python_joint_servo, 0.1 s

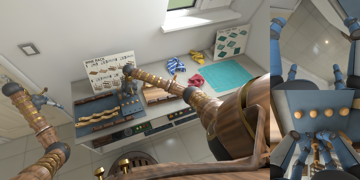R joints 44 44 -90 92 44 -92 4, 641 -147 65, 0 0 -100, 74 68 0, 17, tips 0 -18 179, 18 0 180, 0 19 179, -18 0 180. L joints 17 22 8 91 -3 -113 64, 638 480 124, 0 0 -100, 0 -100 0, 195, tips 0 110 179, 110 0 179, 0 -110 179, -110 0 179. Torso joints 549. Base. Head -18 56. Camera 105 -21 941, 53 -17 -83, -30 -95 0
right.servo_j([0.775, 0.775, -1.566, 1.610, 0.775, -1.598, 0.078])
right.gripper.move(0.017)
right.move_thumb(0.000, -0.018, 0.179)
right.move_index(0.018, 0.000, 0.180)
right.move_middle(0.000, 0.019, 0.179)
right.move_ring(-0.018, 0.000, 0.180)
left.servo_j([0.302, 0.387, 0.140, 1.586, -0.057, -1.967, 1.117])
left.gripper.move(0.195)
left.move_thumb(0.000, 0.110, 0.179)
left.move_index(0.110, 0.000, 0.179)
left.move_middle(0.000, -0.110, 0.179)
left.move_ring(-0.110, 0.000, 0.179)
torso.move(0.549)
base.move(0.000, 0.000, 0.000)
head.move(-0.307, 0.979)

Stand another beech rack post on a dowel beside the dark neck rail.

right.servo_j([0.775, 0.790, -1.567, 1.628, 0.790, -1.609, 0.092])
right.gripper.move(0.000)
right.move_thumb(0.000, -0.005, 0.171)
right.move_index(-0.004, 0.000, 0.166)
right.move_middle(0.000, -0.001, 0.167)
right.move_ring(0.003, 0.000, 0.166)
left.servo_j([0.302, 0.387, 0.140, 1.584, -0.056, -1.964, 1.117])
torso.move(0.550)
